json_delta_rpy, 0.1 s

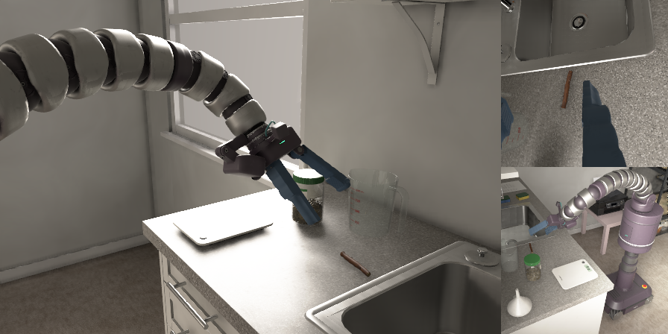R 783 -13 126, 29 -57 -77, -95 -14 -26, 103. Camera 237 -602 477, 53 79 -30, 83 -56 -1

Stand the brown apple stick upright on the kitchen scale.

{"arm": {"position": {"x": 10.4, "y": -12.7, "z": -13.3}, "rotation": {"roll": -4.3, "pitch": 2.5, "yaw": 4.0}}}
